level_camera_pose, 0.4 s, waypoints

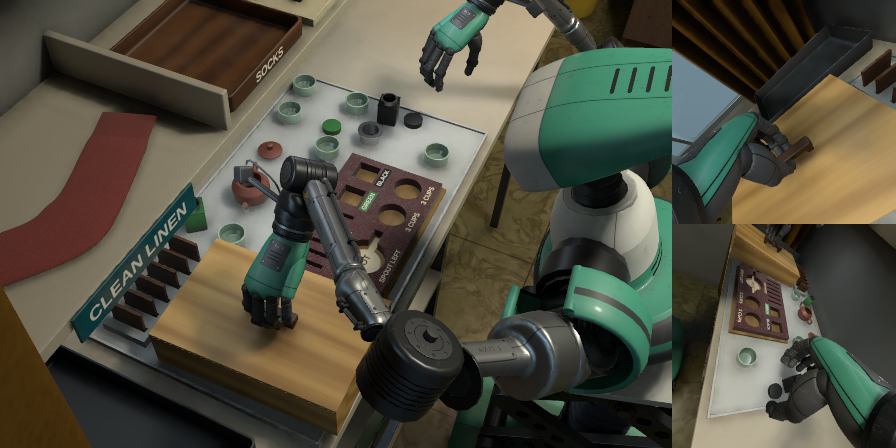R 226 908 1159, -1 100 1, -83 0 -56, 62, tips 15 9 124, 21 85 126, 4 85 125, -12 86 122, -28 88 109. L -98 944 649, 2 100 -1, 50 0 86, 11, tips 16 -34 124, 21 -60 126, 4 -59 125, -12 -58 122, -28 -57 109. Base. Camera 1866, 0 76 65, 100 0 0
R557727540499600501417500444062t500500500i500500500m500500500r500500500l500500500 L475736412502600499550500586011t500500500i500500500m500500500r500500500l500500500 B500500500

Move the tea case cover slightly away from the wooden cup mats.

L476738412501600500550500586000t499481493i500511496m500504498r500502499
